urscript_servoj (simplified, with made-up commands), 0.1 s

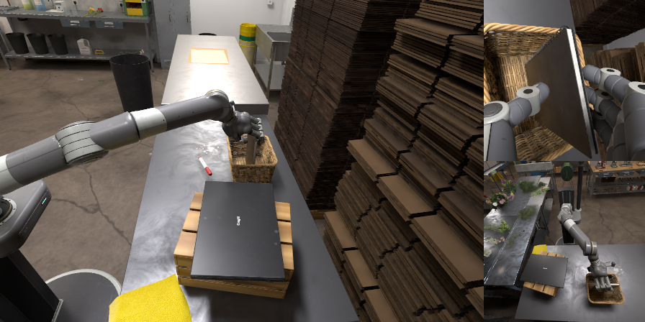R joints 6 63 58 42 -57 57 18, 928 263 187, 55 40 -73, 84 -24 49, 41, tips 0 -33 176, 30 31 178, 0 31 178, -30 31 178. Torso joints 788. Camera 726 -627 761, 15 78 -61, 99 -14 6
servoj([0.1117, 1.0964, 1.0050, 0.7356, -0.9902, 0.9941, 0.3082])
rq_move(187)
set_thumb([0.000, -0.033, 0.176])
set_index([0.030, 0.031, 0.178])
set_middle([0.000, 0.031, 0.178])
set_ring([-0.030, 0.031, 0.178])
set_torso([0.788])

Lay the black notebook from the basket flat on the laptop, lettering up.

servoj([0.1410, 1.0846, 1.0261, 0.7760, -0.9732, 1.0068, 0.2624])
rq_move(202)
set_thumb([0.000, -0.028, 0.176])
set_index([0.030, 0.026, 0.178])
set_middle([0.000, 0.026, 0.178])
set_ring([-0.030, 0.026, 0.178])
